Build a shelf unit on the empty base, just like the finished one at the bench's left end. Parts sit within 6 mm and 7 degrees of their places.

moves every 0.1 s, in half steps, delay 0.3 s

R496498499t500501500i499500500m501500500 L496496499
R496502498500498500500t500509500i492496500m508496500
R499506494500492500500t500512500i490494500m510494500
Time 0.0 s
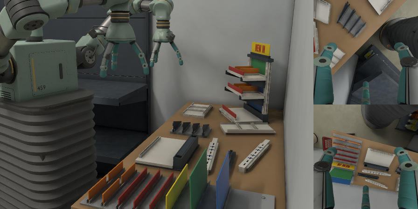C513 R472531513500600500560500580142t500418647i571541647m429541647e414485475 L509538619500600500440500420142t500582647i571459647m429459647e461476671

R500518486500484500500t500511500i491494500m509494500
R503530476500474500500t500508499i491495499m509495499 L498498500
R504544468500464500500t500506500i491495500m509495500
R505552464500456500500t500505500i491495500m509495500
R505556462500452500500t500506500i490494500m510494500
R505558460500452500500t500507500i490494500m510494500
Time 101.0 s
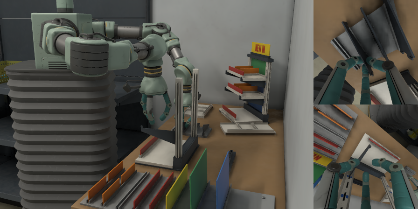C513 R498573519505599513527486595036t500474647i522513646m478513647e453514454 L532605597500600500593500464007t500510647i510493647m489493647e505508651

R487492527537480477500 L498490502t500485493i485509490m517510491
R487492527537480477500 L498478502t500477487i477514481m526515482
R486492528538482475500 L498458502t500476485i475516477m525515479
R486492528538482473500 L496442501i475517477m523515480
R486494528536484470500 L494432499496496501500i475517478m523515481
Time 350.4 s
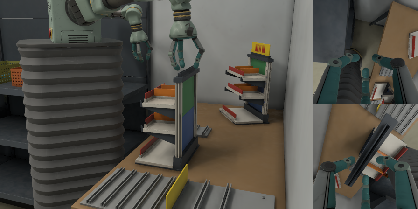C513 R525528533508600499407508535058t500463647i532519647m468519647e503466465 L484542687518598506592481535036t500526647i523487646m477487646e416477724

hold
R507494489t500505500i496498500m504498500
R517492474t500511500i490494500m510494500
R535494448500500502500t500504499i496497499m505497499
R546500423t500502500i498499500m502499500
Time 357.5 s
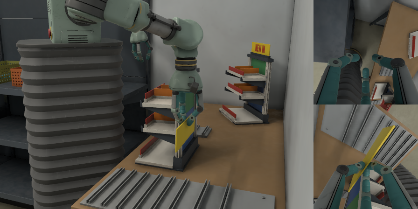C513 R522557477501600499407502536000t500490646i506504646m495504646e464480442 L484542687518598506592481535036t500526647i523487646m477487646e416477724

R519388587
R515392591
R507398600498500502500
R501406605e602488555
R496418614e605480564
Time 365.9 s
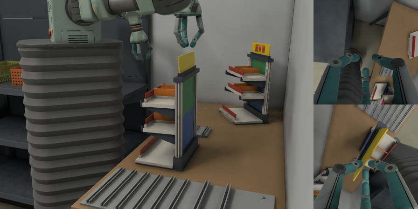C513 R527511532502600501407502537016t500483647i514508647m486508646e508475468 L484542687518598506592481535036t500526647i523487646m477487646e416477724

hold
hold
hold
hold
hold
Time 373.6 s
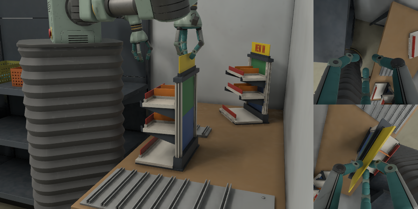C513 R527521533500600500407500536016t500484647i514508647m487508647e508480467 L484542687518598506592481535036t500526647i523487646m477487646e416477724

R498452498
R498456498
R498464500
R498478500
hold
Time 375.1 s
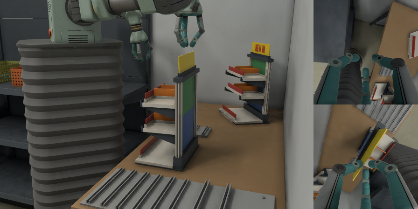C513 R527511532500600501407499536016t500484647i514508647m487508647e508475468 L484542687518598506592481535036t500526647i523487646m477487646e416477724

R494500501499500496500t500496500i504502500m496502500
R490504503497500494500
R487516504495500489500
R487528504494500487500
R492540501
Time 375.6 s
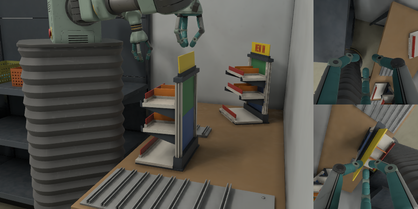C513 R527511533500600500407500536019t500482647i515509647m485509647e508475468 L484542687518598506592481535036t500526647i523487646m477487646e416477724

R496546499
R500540498
R500530498
hold
R498506498
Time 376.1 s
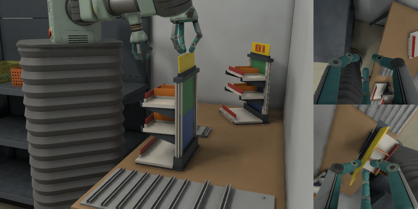C513 R526518533507600497407507536024t500480647i517510647m483510647e509478468 L483542687518598506592481535036t500526647i523487646m477487646e416477724

hold
hold
hold
Rt500505500i495497500m504497500
hold
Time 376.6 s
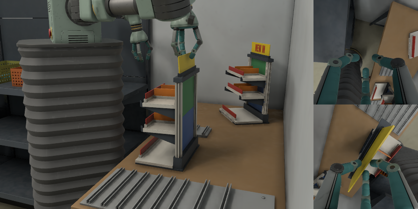C513 R526521533507600497407507536024t500480647i517510647m483510647e508479468 L484542687518598506592481535036t500526647i523487646m477487646e416477724

Rt500505500m505497500
Rt500505500i495497500m505497500
Rt500505500i495497500m505497500
Rt500505500i495497500m505497500
Ri495497500m505497500
Rt500500499i499499499m506497499
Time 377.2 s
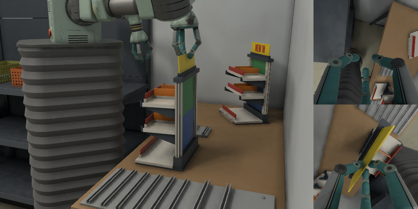C513 R526521533507600497407507536011t500487647i512507647m488507647e508479468 L484542687518598506592481535036t500526647i523487646m477487646e416477724

Rt500503499i498498499m503498499
Rt500512494i488492492m512492492
Rt500521489i478487484m520487484
Rt500525484i472483477m526483477
Ri475483478
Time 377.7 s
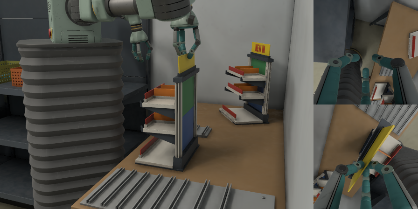C513 R526521533507600497407507536004t500488647i508505647m493505648e508479468 L484542687518598506592481535036t500526647i523487646m477487646e416477724

hold
hold
Ri476483479
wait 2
R502496496503500506500
R509496495505500511500m524482478
R509496493505500511500
R504498497503500506500
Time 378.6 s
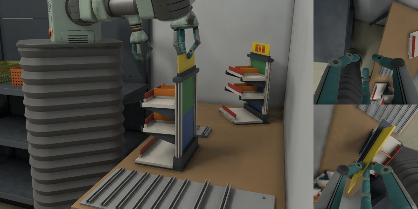C513 R526521533507600497407507536000t500491646i505505646m495505646e508479468 L484542687518598506592481535036t500526647i523487646m477487646e416477724

R500498498i474484477m526484477
hold
hold
R498498500500500502500t500518489i480487484m520487484
Rt500514493i485489489m515489489
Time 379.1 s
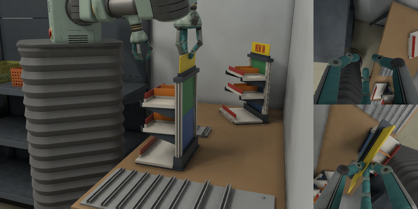C513 R527521532501600500407501536000t500491646i505505646m495505646e508480467 L484542687518598506592481535036t500526647i523487646m477487646e416477724

R498498500501500504500t500511495i488491492m512491492
Rt500509496i490493494m510493494
Rt500509496i492494495m508494495
Rt500508496i493495496m507495495
Rt500507496i494495496m506495496
Rt500506497i495496497m505496497
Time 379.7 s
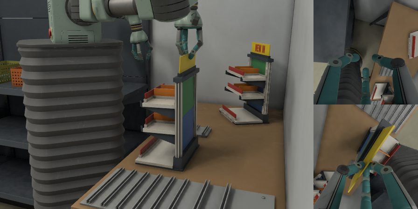C513 R527521532499600500407499536001t500490647i506505646m494505646e508480467 L484542687518598506592481535036t500526647i523487646m477487646e416477724

Ri496496497
Rm504496497
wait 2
Rt500503499i498498499m502498499
Rt500499500i500500501m500500501
Rt500498500i501501500m499501500
Rt500497500i503501500m498501500
Rt500497499i504502499m497502499
Rt500495500i506503500m494503500
Rt500498500i505502500m495502500
Rt500499500m496501500
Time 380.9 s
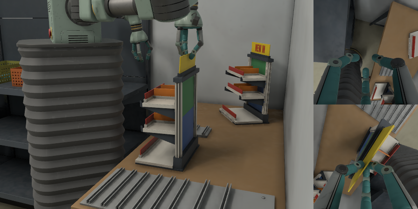C513 R527521532499600500407499536006t500487648i507506647m492506647e508480467 L484542687518598506592481535036t500526647i523487646m477487646e416477724

Ri502500500
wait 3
R498494498
R498490498
R496480498
R496468499
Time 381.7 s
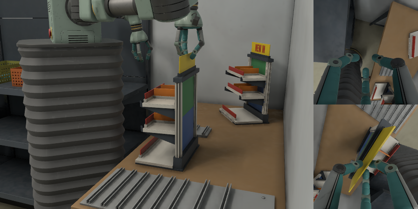C513 R527521532499600500407499536016t500484647i514508646m486508647e508480467 L484542687518598506592481535036t500526647i523487646m477487646e416477724

R498458500
R498452500
R498456500
R496466499
R498478500
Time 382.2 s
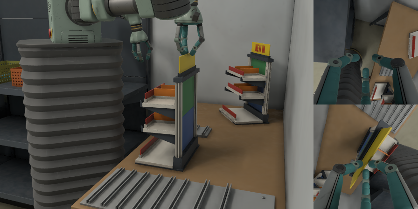C513 R527516532499600500407499536016t500484647i514508646m486508647e508477468 L484542687518598506592481535036t500526647i523487646m477487646e416477724

R498488500
hold
hold
hold
hold
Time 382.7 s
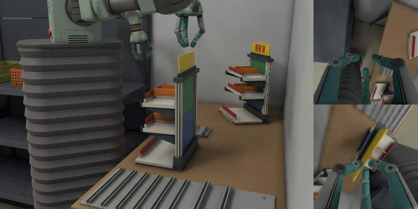C513 R527511532499600500407499536016t500484647i514508646m486508647e509475469 L484542687518598506592481535036t500526647i523487646m477487646e416477724

hold
hold
hold
hold
hold
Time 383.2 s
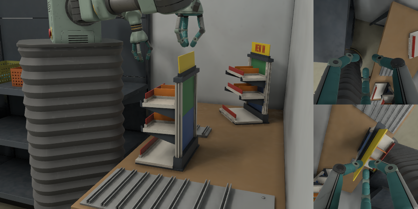C513 R527511532499600500407499536016t500484647i514508646m486508647e509475469 L484542687518598506592481535036t500526647i523487646m477487646e416477724

hold
R492500501499500496500t500496500i504502500m496502500
R488504502497500492500
R485516504496500487500
R485528504496500485500
R492540503
R496546499
R500542498
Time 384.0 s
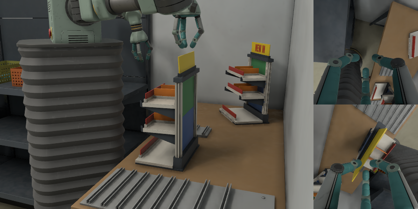C513 R526513533505600498407505536024t500480647i517510646m483510647e509475469 L484542687518598506592481535036t500526647i523487646m477487646e416477724

R499532496
R498516498
hold
hold
hold
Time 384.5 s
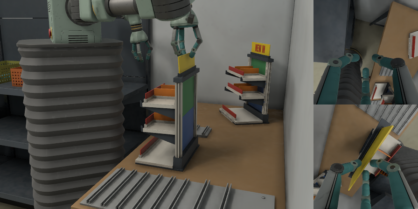C513 R526521533507600498407507536025t500480647i517510647m482510647e508479468 L484542687518598506592481535036t500526647i523487646m477487646e416477724

Rt500506500i496497500m504497500
hold
Rt500506500i496497500m504497500
Rt500506500i495498500m505497500
Rt500506500i495498500m505498500
Rt500506500i495498500m505498500
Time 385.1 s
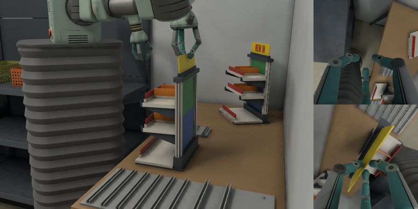C513 R526521533507600498407507536015t500485647i514508647m486508647e508480468 L484542687518598506592481535036t500526647i523487646m477487646e416477724

Rt500501500i495497500m505497500
Rt500500499i500499500m505496500
Rm506496499
Rt500508496i494496496m506496496
Rt500517492i482489489m516490488
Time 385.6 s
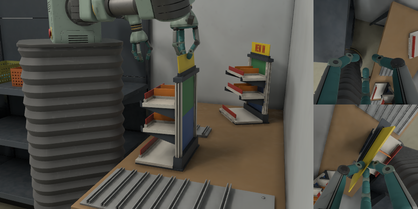C513 R526521533507600498407507536007t500489648i509506647m491506648e508480468 L484542687518598506592481535036t500526647i523487646m477487646e416477724

Rt500524486i474484480m524485479
Rt500525484i474483478m526483476
hold
Rt500524485m525483478
Ri476484480
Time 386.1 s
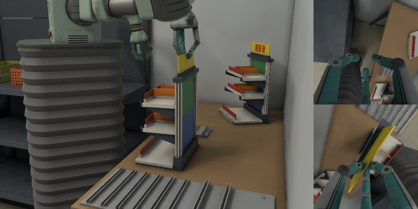C513 R526521533507600498407507536000t500491647i506505645m495505646e508480468 L484542687518598506592481535036t500526647i523487646m477487646e416477724

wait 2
R504496497501500506500
R511496493504500513500
R511496493
Ri475484479m524483479
hold
R498498500
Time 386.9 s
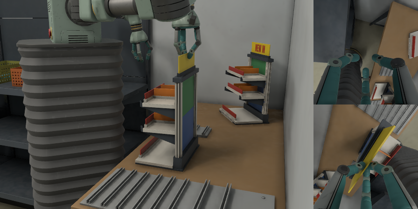C513 R527521532502600499407502536000t500491646i506505645m495505646e508480467 L484542687518598506592481535036t500526647i523487646m477487646e416477724

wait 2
R498498500500500502500t500519489i480487485m518486486
R498498500501500504500t500515492i485489490m513489490
Rt500512494i488491493m510491493
Rt500511495i491493494m507492495
Rt500509496i492494495m505493496
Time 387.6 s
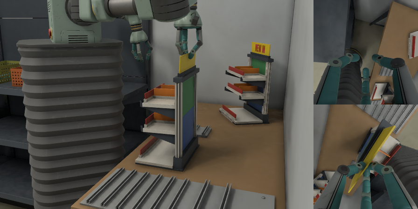C513 R527521532501600499407501536000t500491647i506505645m495505646e508480467 L484542687518598506592481535036t500526647i523487646m477487646e416477724

Ri493495496m504494497
Rt500508496i494495496m503495497
Ri495496497
Rt500507497i496496497m503495498
Rm502496498
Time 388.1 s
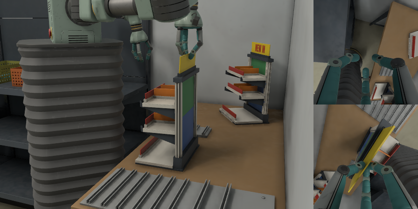C513 R527521532499600500407499536002t500490647i506505646m494505647e508480467 L484542687518598506592481535036t500526647i523487646m477487646e416477724

Ri496496497
Ri496497498
Rt500506497
hold
hold
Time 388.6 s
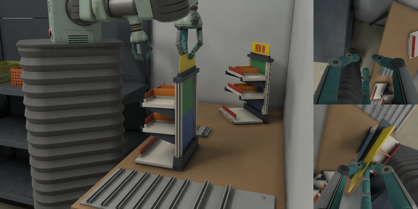C513 R527521532499600500407499536002t500490648i506506646m493506647e508480467 L484542687518598506592481535036t500526647i523487646m477487646e416477724

Rt500503499i498498499m501498499
Rt500500501i500500499m501500500
Rt500498500i501501500m499501500
Rt500497500i503501500m497501500
Rt500496499i503502500m496502500
Rt500495499i505502500m494502500
Ri505501500
Rt500498499
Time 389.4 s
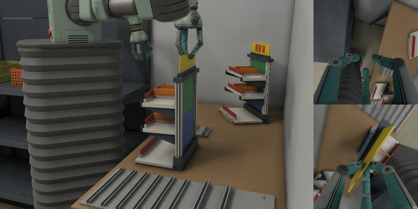C513 R527521532499600500407499536008t500487648i508507646m491507647e508480467 L484542687518598506592481535036t500526647i523487646m477487646e416477724

Rm498500500
Rt500501500
Ri501500500
hold
R496494498
R496490498
R498480500
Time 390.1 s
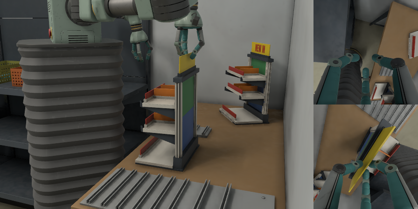C513 R527521532499600500407499536016t500484647i513508646m486509647e508480467 L484542687518598506592481535036t500526647i523487646m477487646e416477724

R498468500
R498458500
R498452500
R498456500
R498466500
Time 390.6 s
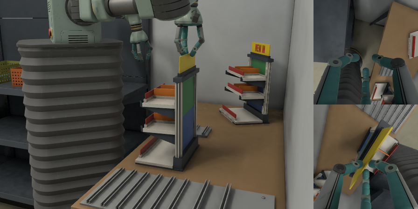C513 R527517532499600500407499536017t500484647i514508646m486509647e508478468 L484542687518598506592481535036t500526647i523487646m477487646e416477724

R496478499
hold
hold
R498496498
hold
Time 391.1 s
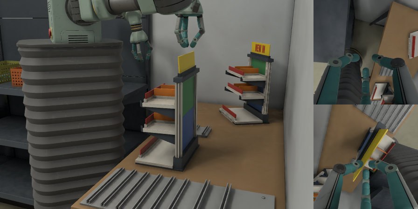C513 R527511532500600500407500536017t500484647i514508646m486509647e508475468 L484542687518598506592481535036t500526647i523487646m477487646e416477724

hold
hold
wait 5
R492500501499500496500t500496500i503502501m497501500
R487504504497500492500i503502501
R485516506496500487500i503501500
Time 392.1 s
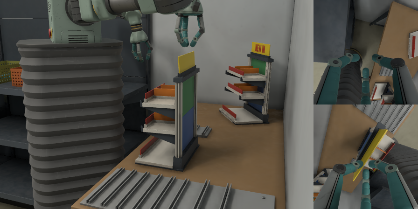C513 R527511532499600500407499536017t500484647i514508646m486509647e508475469 L484542687518598506592481535036t500526647i523487646m477487646e416477724

R485528506496500487500
R490542503495500489500
R496546499
R500542498
R500532498
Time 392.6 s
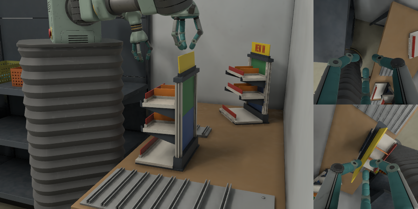C513 R526515533507600497407507536023t500480647i517510647m483510647e509476469 L483542687518598506592481535036t500526647i523487646m477487646e416477724

hold
hold
hold
R498498500
hold
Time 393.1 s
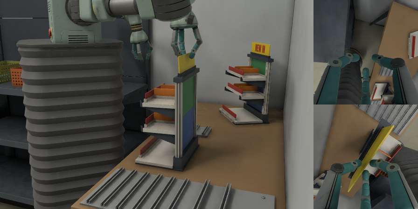C513 R526521533508600497407508536023t500480647i517510646m483510647e508479468 L484542687518598506592481535036t500526647i523487646m477487646e416477724

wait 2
Rt500505500i496498500m504498500
Rt500506500m505497500
Rt500506500i496498500m505497500
Rt500506500i496498500m505497500
Rt500506500i496498500m505497500
Rt500506500i496497500m505497500
Rt500501499i495497500m506497499
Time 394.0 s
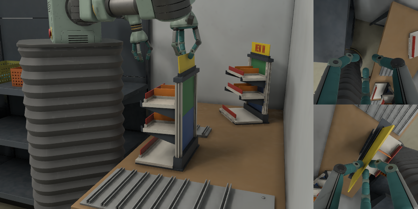C513 R526521533508600497407508536013t500486647i513508647m487507647e508480468 L484542687518598506592481535036t500526647i523487646m477487646e416477724

Rt500500499i500499500m507496499
Rt500511494i490494493m512492492
Rt500521489i481488486m519487485
Rt500527484i473484478m526483476
Ri475485480
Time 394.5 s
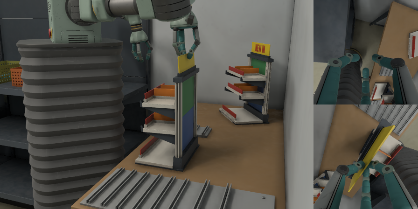C513 R526521533508600497407508536006t500488648i510506647m493505648e508479468 L484542687518598506592481535036t500526647i523487646m477487646e416477724

Rt500524485
hold
Rm524483478
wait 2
R504496497503500506500
R511496493506500513500
R511496493506500513500
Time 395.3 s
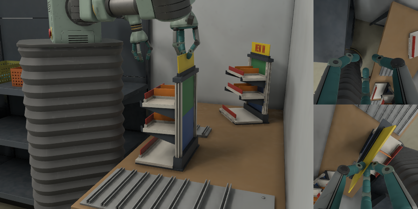C513 R526521533508600497407508536000t500491646i506505645m496505646e508480468 L484542687518598506592481535036t500526647i523487646m477487646e416477724

hold
hold
hold
hold
R496498499500500502500t500518489i482488486m517486485
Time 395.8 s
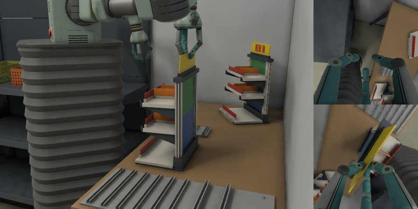C513 R528521532501600500407501536000t500491646i506505645m496505646e508480467 L484542687518598506592481535036t500526647i523487646m477487646e416477724

Rt500514492i486490490m513488489
Rt500512494i490492493m509490492
Rt500510495i492494495m507492494
Rt500509496i494495496m505493496
Rt500508496i495496497m504493497
Rt500507497i496496498m503494498
Ri496497498m502494498
Rt500506497i497497498
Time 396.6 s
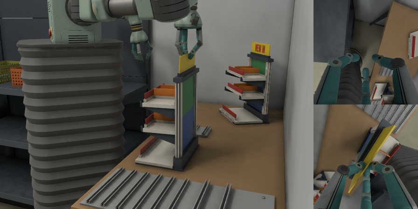C513 R527521532500600500407500536002t500490647i507506645m494506646e508480467 L484542687518598506592481535036t500526647i523487646m477487646e416477724

Rm502495498
hold
Ri497498498m501495498
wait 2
Rt500503499i499499499m501498499
Rt500499500i500499500m501500500
Rt500498500i501500500m499501500
Rt500497500i503501500m497501500
Rt500497500i504502500m496502500
Rt500495499i505502500m494502500
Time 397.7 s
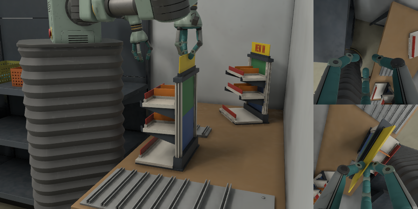C513 R527521532500600500407501536004t500489648i508507646m494507647e508480467 L484542687518598506592481535036t500526647i523487646m477487646e416477724

Rt500497499i503501501
Ri503500501m496500500
hold
hold
hold
